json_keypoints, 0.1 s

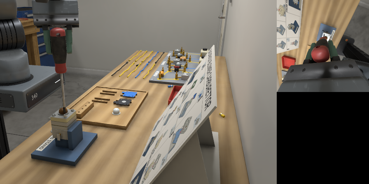R 414 -277 1093, 12 -26 -96, -91 -41 0, 32. Base. Camera 707 -832 1221, -18 92 -36, 98 20 1
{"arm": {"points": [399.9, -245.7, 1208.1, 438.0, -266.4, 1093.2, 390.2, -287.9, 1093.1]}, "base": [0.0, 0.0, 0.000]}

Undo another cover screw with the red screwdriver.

{"arm": {"points": [423.1, -242.3, 1208.0, 430.2, -277.6, 1093.1, 410.3, -275.8, 1093.1]}, "base": [0.2, 0.0, -0.001]}
